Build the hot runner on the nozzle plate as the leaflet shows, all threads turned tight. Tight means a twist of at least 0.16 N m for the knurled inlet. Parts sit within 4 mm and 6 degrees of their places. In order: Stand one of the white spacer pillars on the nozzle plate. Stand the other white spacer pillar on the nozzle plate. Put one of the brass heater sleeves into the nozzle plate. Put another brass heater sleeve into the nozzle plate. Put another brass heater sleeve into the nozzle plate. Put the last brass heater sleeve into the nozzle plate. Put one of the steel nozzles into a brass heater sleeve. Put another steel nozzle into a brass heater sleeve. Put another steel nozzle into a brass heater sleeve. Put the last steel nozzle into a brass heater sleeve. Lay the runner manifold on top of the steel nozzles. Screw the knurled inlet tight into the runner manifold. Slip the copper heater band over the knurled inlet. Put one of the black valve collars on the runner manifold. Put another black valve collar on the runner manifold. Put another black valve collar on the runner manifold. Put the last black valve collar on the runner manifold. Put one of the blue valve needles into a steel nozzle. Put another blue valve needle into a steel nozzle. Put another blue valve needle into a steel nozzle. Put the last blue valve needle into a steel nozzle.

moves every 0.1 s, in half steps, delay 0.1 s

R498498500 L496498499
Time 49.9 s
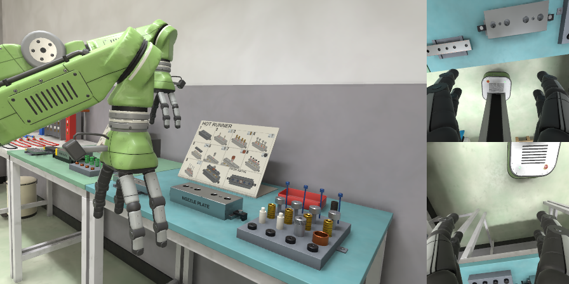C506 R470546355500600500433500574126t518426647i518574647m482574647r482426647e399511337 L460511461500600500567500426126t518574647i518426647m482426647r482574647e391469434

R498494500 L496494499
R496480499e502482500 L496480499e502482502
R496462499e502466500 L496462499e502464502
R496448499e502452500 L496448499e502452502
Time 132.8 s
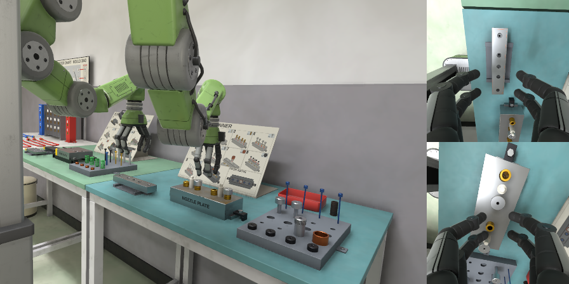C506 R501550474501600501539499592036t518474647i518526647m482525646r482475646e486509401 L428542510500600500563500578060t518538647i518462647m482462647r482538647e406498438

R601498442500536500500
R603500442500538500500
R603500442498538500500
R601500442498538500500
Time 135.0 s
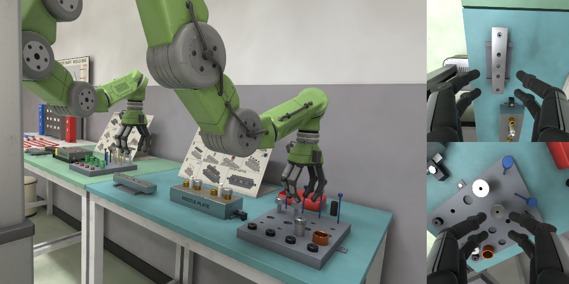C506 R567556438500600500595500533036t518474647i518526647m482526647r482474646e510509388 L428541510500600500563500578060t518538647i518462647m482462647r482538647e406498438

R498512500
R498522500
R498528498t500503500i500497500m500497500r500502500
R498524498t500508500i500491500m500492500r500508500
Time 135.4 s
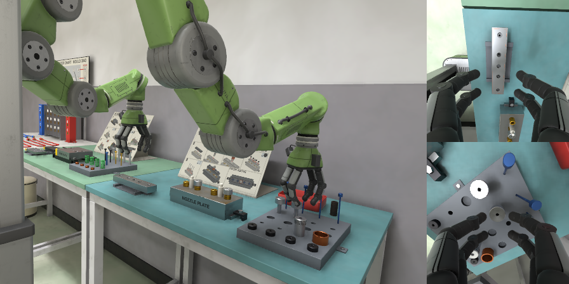C506 R567559438500600500595500533036t518474647i518526647m482526647r482474646e510510388 L428541510500600500563500578060t518538647i518462647m482462647r482538647e406498438

R498516498t500512500i500487500m500488500r500511500
R498508498t500508500i500492500m500492500r500508500
Rt500507497i500488495m500490496r500509496
Rt500515492i500475488m500482490r500518491
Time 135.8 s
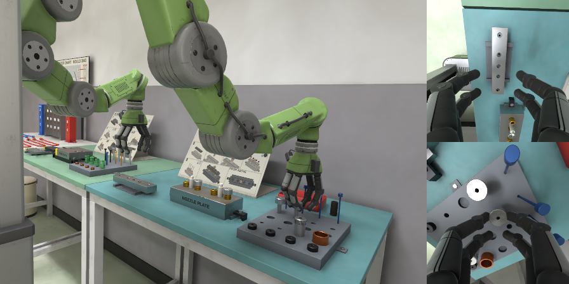C506 R567562438500600500595500533024t518481648i518521648m482515646r482484646e510510387 L428541510500600500563500578060t518538647i518462647m482462647r482538647e406498438

Rt500521489i500467482m500476486r500524486
Ri500469484m500483490r500518490
Rt500524490i500467484m500483492r500517492
hold
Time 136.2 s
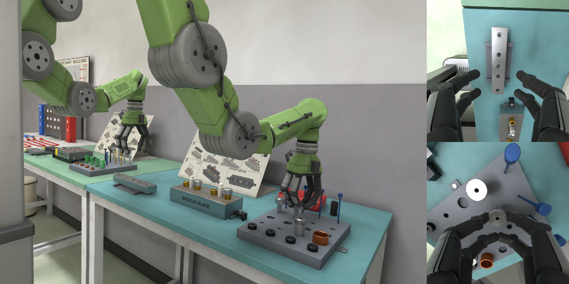C506 R567562438500600500595500533021t518481646i518519646m482505641r482494641e510510387 L428542510500600500563500578060t518538647i518462647m482462647r482538647e406498438

hold
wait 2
R500482498
R500460498
R500432498
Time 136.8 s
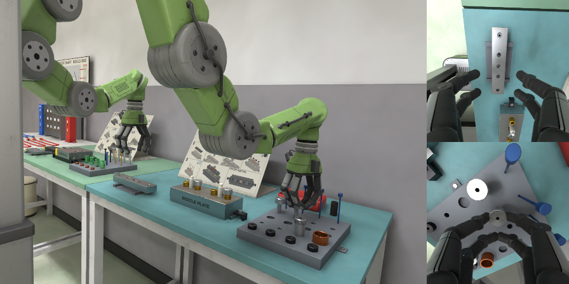C506 R567561438500600500595500533021t518482646i518519647m482505642r482494642e510510387 L428542510500600500563500578060t518538647i518462647m482462647r482538647e406498438

R496412499500496500500
R482402510500484500500
R465406519500464500500
R438430536500436500500
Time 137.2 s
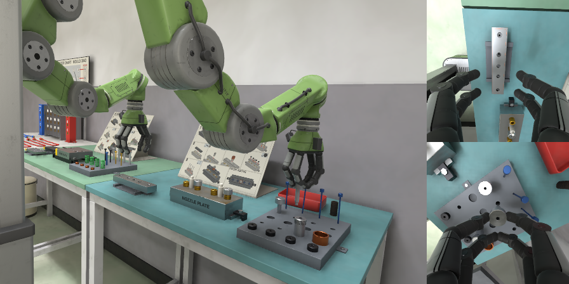C506 R566545439500600500593499537021t518482646i518519647m482505642r482494642e511506389 L428541510500600500563500578060t518538647i518462647m482462647r482538647e406498438

R414458550498410502500
R401480557498396502500
R397492560500392502500
R399498560500392500500
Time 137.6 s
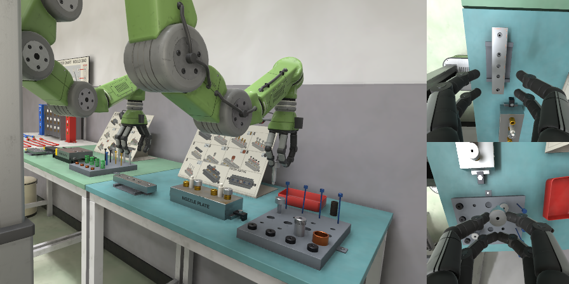C506 R549535449500600500555500583021t518482646i518519647m482505642r482494642e504500392 L428541510500600500563500578060t518538647i518462647m482462647r482538647e406498438

R399498558500390500500
R399498558500390502500
R399498558500392502500
R401498559502392502500
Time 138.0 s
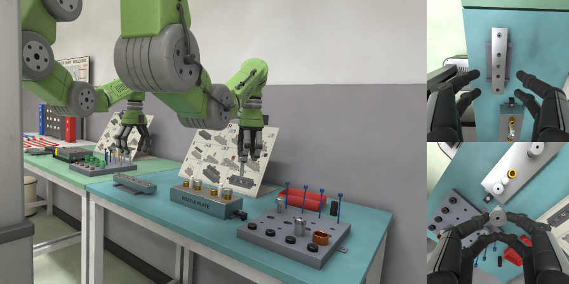C506 R528535462501600499478501597021t518482646i518519647m482505642r482494642e496497396 L428542510500600500563500578060t518538647i518462647m482462647r482538647e406498438

R399498558502392502500
R399498558502392500500
R399496558502392500500
R401498557500392502500
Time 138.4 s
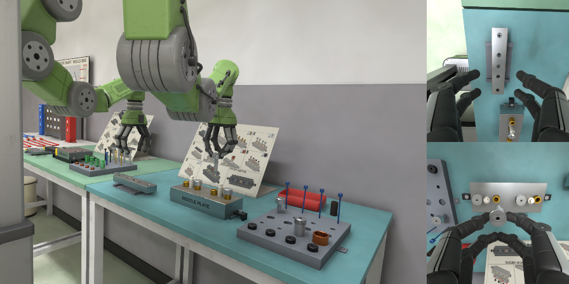C506 R506535475501600500414501551021t518482646i518519647m482505642r482494642e488494403 L428542510500600500563500578060t518538647i518462647m482462647r482538647e406498438

R403498555500392502500
R412498550502404500500
R425502542502420500500
R454520524502450502500
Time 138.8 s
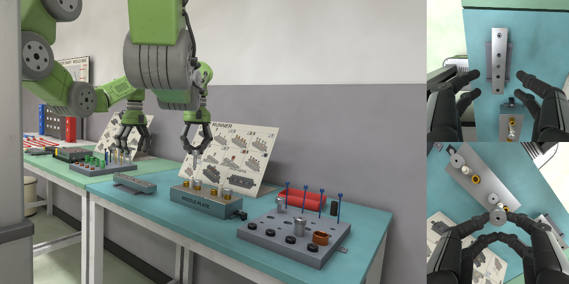C506 R485535487501600499403500477021t518482646i518519647m482505642r482494642e480488412 L428542510500600500563500578060t518538647i518462647m482462647r482538647e406498438

R480540509502478502500
R498548500502494500500
R503540496
R503522496
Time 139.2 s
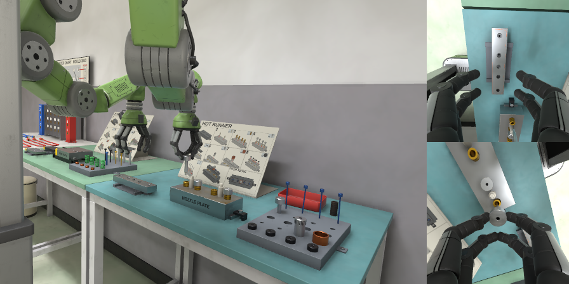C506 R479542491500600499411500454021t518482646i518519647m482505642r482494642e478490415 L428542510500600500563500578060t518538647i518462647m482462647r482538647e406498438

hold
hold
hold
R501498496
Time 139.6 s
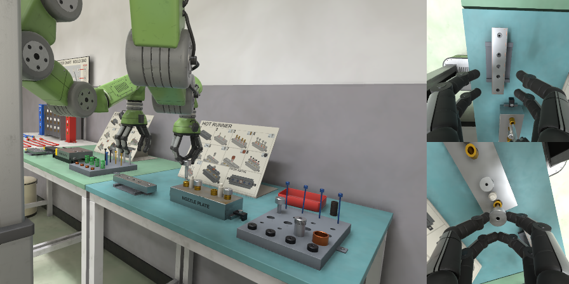C506 R479545491500600500411500454021t518482646i518519647m482505642r482494642e478491414 L428542510500600500563500578060t518538647i518462647m482462647r482538647e406498438

hold
R503498494
hold
hold
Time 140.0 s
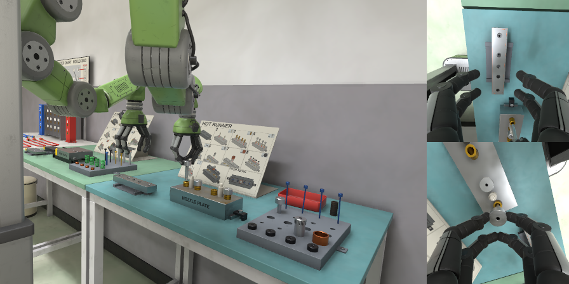C506 R479545491500600500411500455021t518482646i518519647m482505642r482494642e478491414 L428542510500600500563500578060t518538647i518462647m482462647r482538647e406498438

R501498496
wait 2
R501500496
R501504496
R501508496
R500508498502500500500
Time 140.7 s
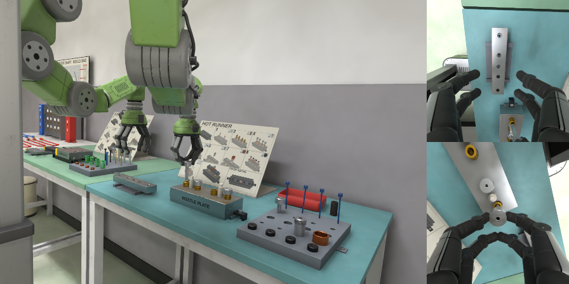C506 R479546491500600500411500454021t518482646i518519647m482505642r482494642e478492414 L428542510500600500563500578060t518538647i518462647m482462647r482538647e406498438

R500508498
R501510496
R501510496
R499510496
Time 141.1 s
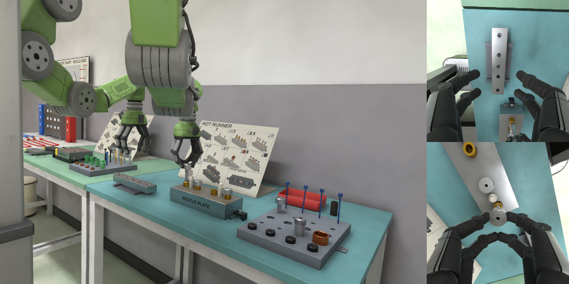C506 R479548491500600501411501455021t518482646i518519647m482505642r482494642e478493413 L428542510500600500563500578060t518538647i518462647m482462647r482538647e406498438

R500508498
R500508498
R501510496
R501510496
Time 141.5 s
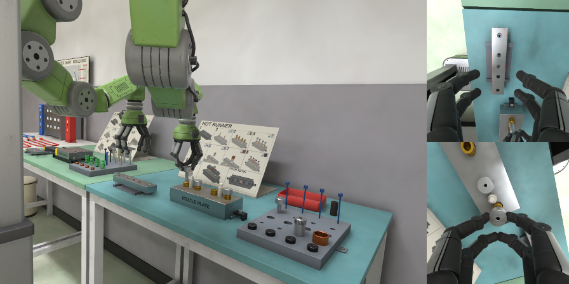C506 R479551491500600501411501454021t518482646i518519647m482505642r482494642e478494413 L428542510500600500563500578060t518538647i518462647m482462647r482538647e406498438

R501510496
R501508496
R499508496
R498510498
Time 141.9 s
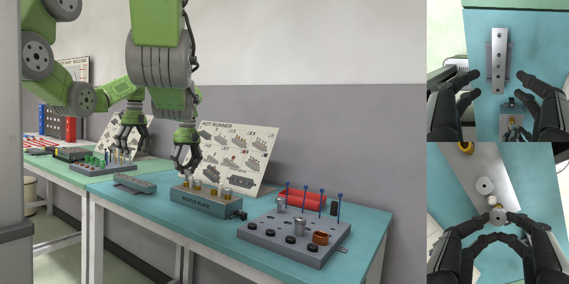C506 R479553491500600501411501454021t518482646i518519647m482505642r482494642e478495413 L428542510500600500563500578060t518538647i518462647m482462647r482538647e406498438

R500510498
R501510496
R501508496
R501508496
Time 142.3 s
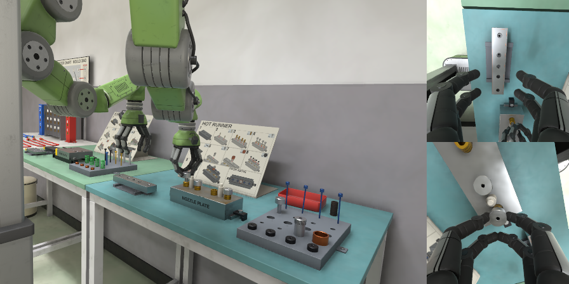C506 R479556491500600501411500455021t518482646i518519647m482505642r482494642e478495413 L428542510500600500563500578060t518538647i518462647m482462647r482538647e406498438

R500508498
R500510498
R500508498
R501508496
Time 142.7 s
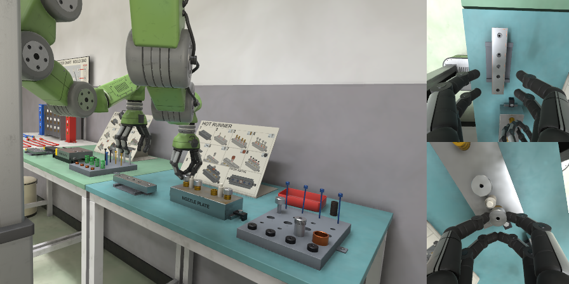C506 R479559491500600501411500455021t518482646i518519647m482505642r482494642e478496413 L428542510500600500563500578060t518538647i518462647m482462647r482538647e406498438

R501506496
hold
hold
Rt500518492i500474488m500487493r500513493
Rt500506498i500491497m500495498r500505498
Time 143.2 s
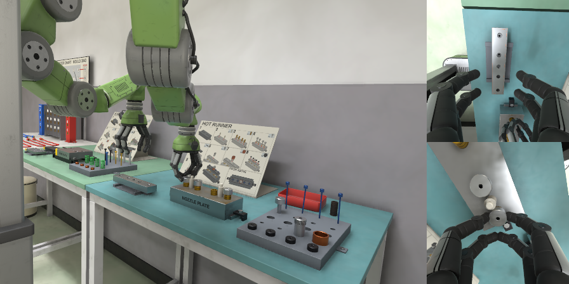C506 R479560491500600501411501455022t518481646i518519647m482505642r482494642e478496413 L428542510500600500563500578060t518538647i518462647m482462647r482538647e406498438

Rt500499500i500501500m500501500r500499500
Rt500499500i500501500m500501500r500499500
Rt500499500i500501500m500501500r500499500
Rt500498500i500502500m500502500r500498500
Rt500495500i500505500m500508501r500492501
R501492496t500493500i500506500m500514503r500487503
R500484498t500496500i500503500m500515503r500487503
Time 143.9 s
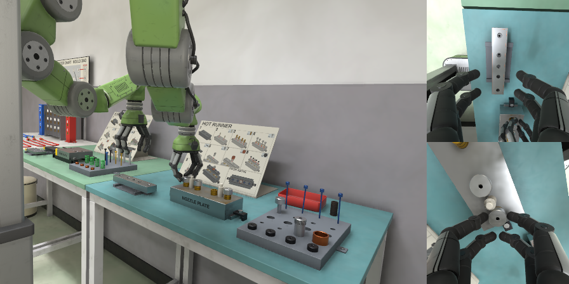C506 R479560491500600501411500455032t518476647i518524647m482511643r482488643e478496413 L428542510500600500563500578060t518538647i518462647m482462647r482538647e406498438

R500472498t500499500m500511503r500490503
R501458496t500501500m500507502
R507456491500496500500r500496501
R522468485500490500500
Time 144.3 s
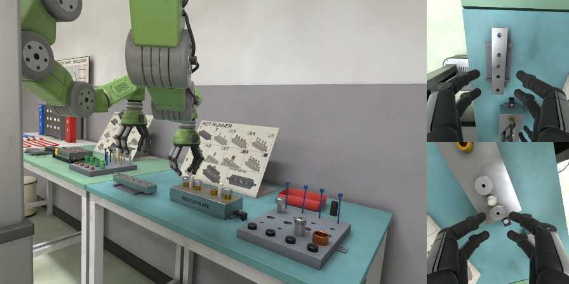C506 R479553491500600501411501454037t518473647i518526647m482525646r482476646e478495413 L428542510500600500563500578060t518538647i518462647m482462647r482538647e406498438

R547482470500478500500
R575492456498466500500
R593498444498460500500
R601498440498456500500
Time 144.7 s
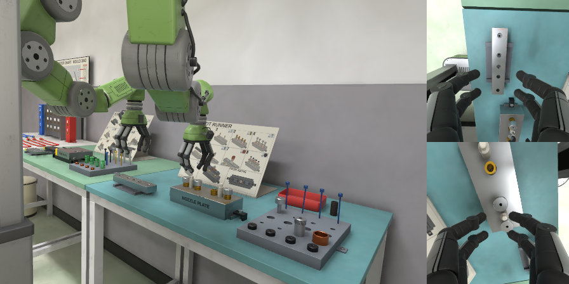C506 R491550484500600501421501438037t518474647i518526647m482525647r482474647e482496408 L428542510500600500563500578060t518538647i518462647m482462647r482538647e406498438

R602498438498454500500
R603500440500452498500
R601500440500452498500
R601500440498454500500
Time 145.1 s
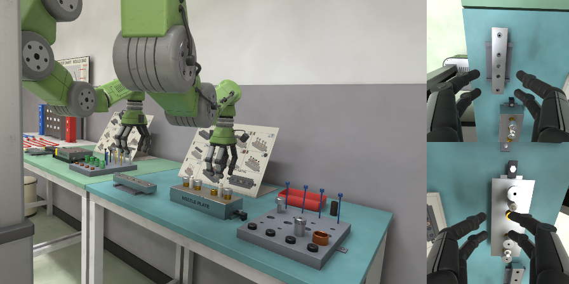C506 R513550472500600501447501415037t518474647i518526647m482525647r482474647e489497399 L428542510500600500563500578060t518538647i518462647m482462647r482538647e406498438

R603498440498454500500
R603500440498452498500
R599506441500454498500
R595518443498456500500
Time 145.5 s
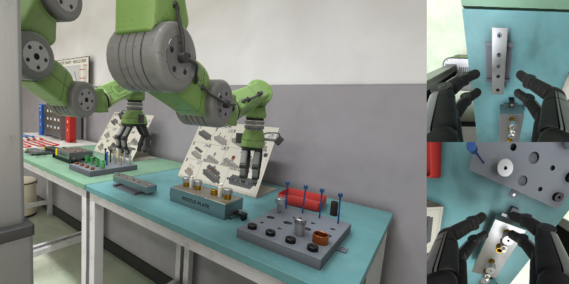C506 R536550459500600500478500402037t518474647i518526647m482525647r482474647e496496393 L428542510500600500563500578060t518538647i518462647m482462647r482538647e406498438

R577522452498464498500
R553522467500476498500
R527516482500486498500
R509506493
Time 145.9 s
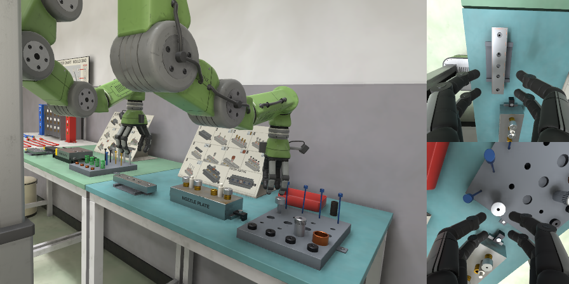C506 R550555451499600500501500400037t518474647i518526647m482525647r482474647e502496390 L428541510500600500563500578060t518538647i518462647m482462647r482538647e406498438

hold
hold
hold
hold
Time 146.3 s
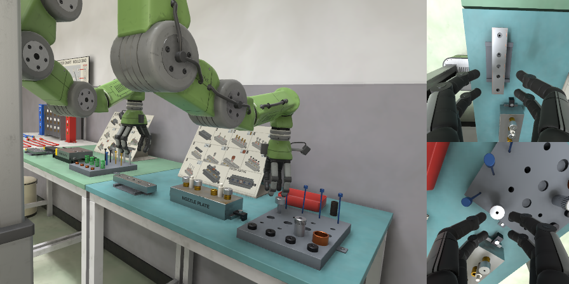C506 R551555450500600500502500400037t518474647i518526647m482525647r482474647e503496390 L428542510500600500563500578060t518538647i518462647m482462647r482538647e406498438

hold
R498498500
hold
R498498500
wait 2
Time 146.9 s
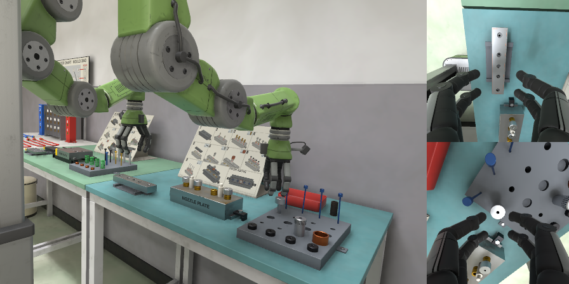C506 R551555451500600500502500400037t518474647i518526647m482525647r482474647e503496390 L428542510500600500563500578060t518538647i518462647m482462647r482538647e406498438

R498506498
R498512498
R498522498
R500528498t500503500i500496500m500497500r500503500
R498526498t500509500i500491500m500492500r500508500
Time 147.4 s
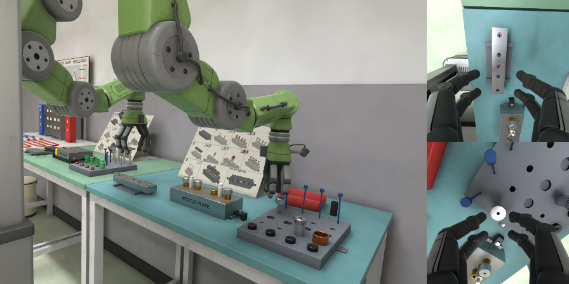C506 R550558451500600500502500400037t518474647i518526647m482525647r482474647e503497390 L428541510500600500563500578060t518538647i518462647m482462647r482538647e406498438

R498518498t500512500i500487500m500488500r500512500
Rt500503499i500495499m500496499r500504499
Rt500509496i500484493m500488495r500512495
Rt500517492i500472486m500479489r500521489
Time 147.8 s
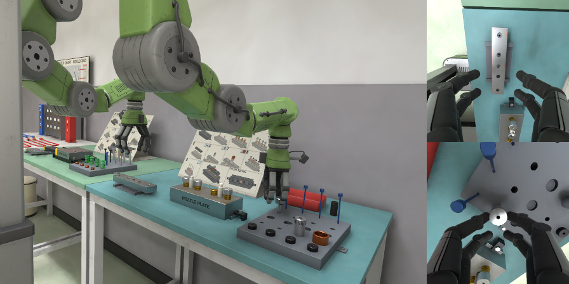C506 R550562451500600500502500400025t518480647i518521648m482516647r482483647e502498390 L428541510500600500563500578060t518538647i518462647m482462647r482538647e406498438

R500500498t500522490i500469484m500475487r500525487
Rt500522490m500484491r500516491
Rt500524490i500468485m500483492r500517492
hold
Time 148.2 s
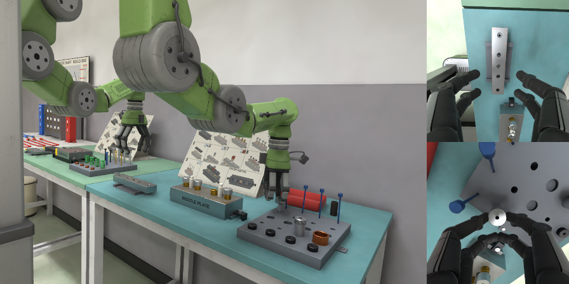C506 R551562451500600500502500400022t518481646i518519646m482505641r482494641e503499390 L428542510500600500563500578060t518538647i518462647m482462647r482538647e406498438

hold
hold
hold
R500480498
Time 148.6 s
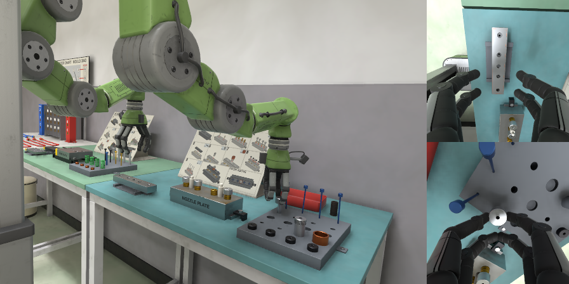C506 R550562451500600500502500400022t518481646i518519646m482505642r482495642e502499390 L428541510500600500563500578060t518538647i518462647m482462647r482538647e406498438

R500460498
R500432498
R494412497
R481406505500504500500
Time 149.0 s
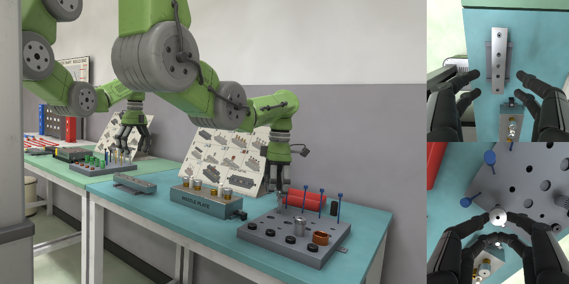C506 R551555451500600500502500400022t518482646i518519646m482505642r482495642e502496390 L428542510500600500563500578060t518538647i518462647m482462647r482538647e406498438

R462414513500512500500
R432442525500520502500e477474509
R406468535500526502500
R391488541498530502500
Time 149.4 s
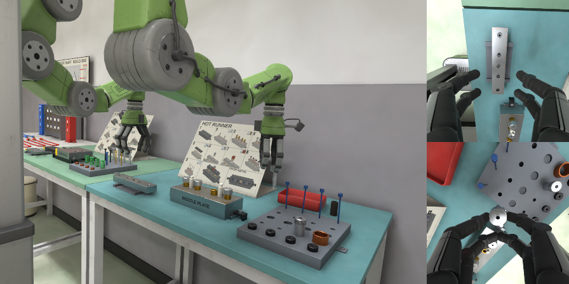C506 R543538454500600501494501400022t518482646i518519646m482505642r482495642e500490391 L428541510500600500563500578060t518538647i518462647m482462647r482538647e406498438

R387496541500532500500
R387498543500532500500
R391498539500530502500
R402498537500528502500
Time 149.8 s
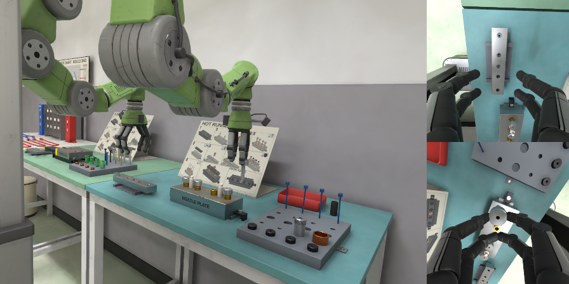C506 R519537463501600500472500404022t518482646i518519646m482505642r482495642e491492393 L428542510500600500563500578060t518538647i518462647m482462647r482538647e406497438

R419500529502524500500
R449514517502514500500
R477528507500506502500
R494536499
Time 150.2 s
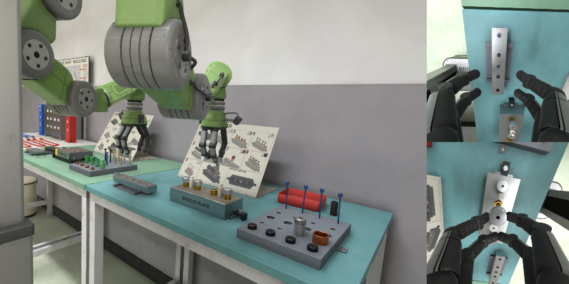C506 R502538469501600500456500410022t518482646i518519646m482505642r482495642e485494396 L428542510500600500563500578060t518538647i518462647m482462647r482538647e406497438

R499536496
R501524496502500500500
hold
hold
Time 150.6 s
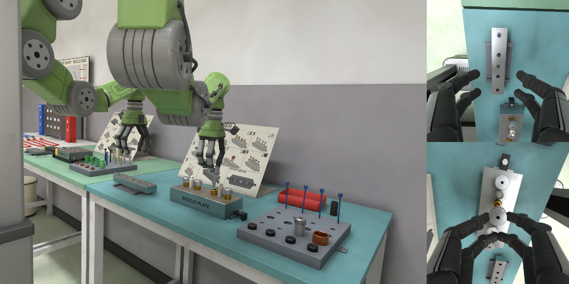C506 R501545470500600499455499411022t518482646i518519646m482505642r482495642e485497396 L428542510500600500563500578060t518538647i518462647m482462647r482538647e406497438

hold
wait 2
R500502498500500498500i500466483m500483490
R498506498501500496500
R498508498
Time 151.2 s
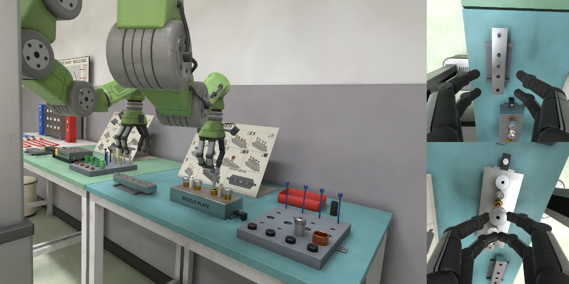C506 R501546470500600500455500411022t518482646i518519646m482505642r482495642e485497395 L428542510500600500563500578060t518538647i518462647m482462647r482538647e406497438

R500508498
R500508498
R501508496
R501510496
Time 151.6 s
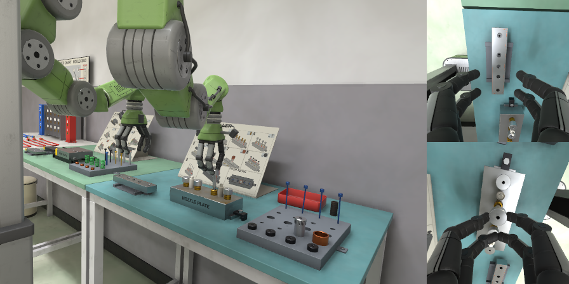C506 R501548470501600500455501411022t518481646i518519646m482505642r482495642e485498395 L428542510500600500563500578060t518538647i518462647m482462647r482538647e406497438

R501510496
R498508498
R498508498
R500508498
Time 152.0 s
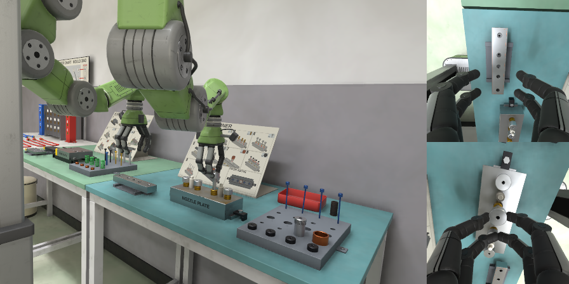C506 R501550470501600500455501411022t518481646i518519646m482505642r482495642e485500395 L428542510500600500563500578060t518538647i518462647m482462647r482538647e406497438

R500508498
R500508498
R501510496
R501510496
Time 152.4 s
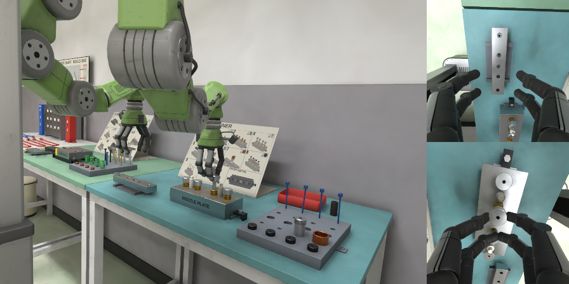C506 R501552470501600500455501411022t518481646i518519646m482505642r482495642e485500395 L428542510500600500563500578060t518538647i518462647m482462647r482538647e406497438

R499510496
R498508498
R500508498
R500508498
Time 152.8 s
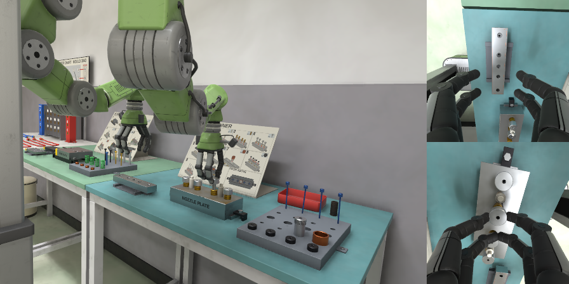C506 R501555470501600500455501411022t518481646i518519646m482505642r482495642e485501394 L428542510500600500563500578060t518538647i518462647m482462647r482538647e406497438

R501510496
R501510496
R500508498
R500508498
